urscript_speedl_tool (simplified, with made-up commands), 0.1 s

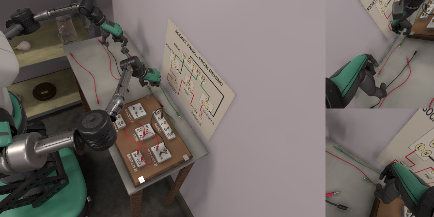R 20 836 722, -2 100 4, 88 0 47, 5, tips 18 32 106, 18 61 107, 6 44 74, -10 40 66, -22 40 60. L -155 760 883, 0 100 0, -100 0 -6, 37, tips 15 -11 112, 15 -82 114, 7 -43 74, -10 -40 66, -21 -39 60. Base. Camera 900, 8 82 57, 99 -10 0

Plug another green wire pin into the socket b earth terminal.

right: speedl(in_tool([0.039, 0.005, 0.118, -0.03, 0.06, 0.18]), a=5)
right: rq_move(241)
right: set_thumb([0.000, 0.000, 0.000])
right: set_index([0.000, 0.000, 0.000])
right: set_middle([0.000, 0.000, 0.000])
right: set_ring([0.000, 0.000, 0.000])
right: set_little([0.000, 0.000, 0.000])
left: speedl(in_tool([0.000, 0.000, 0.000, 0.00, 0.00, 0.00]), a=5)
left: rq_move(157)
left: set_thumb([0.000, 0.000, 0.000])
left: set_index([0.000, 0.000, 0.000])
left: set_middle([0.000, 0.000, 0.000])
left: set_ring([0.000, 0.000, 0.000])
left: set_little([0.000, 0.000, 0.000])
set_base([0.000, 0.000, 0.00])
